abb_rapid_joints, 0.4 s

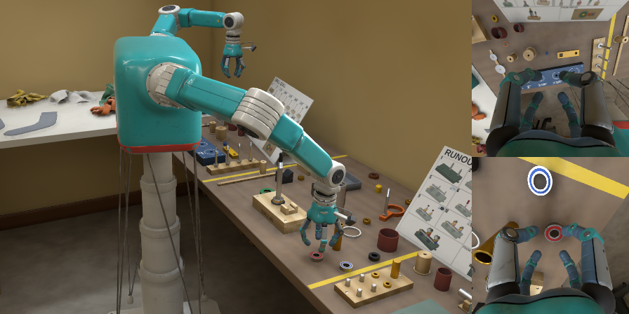R joints 62 81 -98 92 -87 50 38, 399 -494 51, 0 1 -100, -97 26 0, 49, tips 0 -31 123, 31 0 123, 0 31 123, -31 0 123. L joints 70 97 -58 122 -74 90 0, 351 396 324, 0 0 -100, 73 -68 0, 40, tips 0 27 123, 27 0 123, 0 -26 123, -27 0 123. Torso joints 540. Base. Camera -116 -1561 771, 23 90 -38, 97 -23 3
T_ROB_R: MoveAbsJ [62.2,80.6,-97.5,92.4,-86.7,49.8,38.0], vmax, fine, tool0;
T_ROB_R: g_MoveTo 49.0;
T_ROB_R: Set_thumb [0.0,-31.5,123.0];
T_ROB_R: Set_index [30.8,0.0,123.3];
T_ROB_R: Set_middle [0.0,30.9,122.9];
T_ROB_R: Set_ring [-30.8,0.0,122.9];
T_ROB_L: MoveAbsJ [70.1,97.2,-58.2,122.1,-73.9,90.1,-0.1], vmax, fine, tool0;
T_ROB_L: g_MoveTo 39.9;
T_ROB_L: Set_thumb [0.0,26.9,123.0];
T_ROB_L: Set_index [26.5,0.0,122.9];
T_ROB_L: Set_middle [0.0,-26.4,123.0];
T_ROB_L: Set_ring [-26.9,0.0,123.1];
Set_torso [540.2];
Set_base [0.0,0.0,0.0];

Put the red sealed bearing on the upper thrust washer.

T_ROB_R: MoveAbsJ [60.3,79.7,-98.0,91.8,-87.7,47.7,38.2], vmax, fine, tool0;
T_ROB_R: g_MoveTo 49.1;
T_ROB_R: Set_thumb [0.0,-31.7,123.0];
T_ROB_R: Set_index [30.9,0.0,123.2];
T_ROB_R: Set_middle [0.0,31.0,122.9];
T_ROB_R: Set_ring [-30.9,0.0,122.9];
T_ROB_L: g_MoveTo 40.0;
T_ROB_L: Set_thumb [0.0,26.8,122.9];
T_ROB_L: Set_index [26.4,0.0,122.9];
T_ROB_L: Set_ring [-27.8,0.0,123.4];
Set_base [-0.1,0.0,0.0];
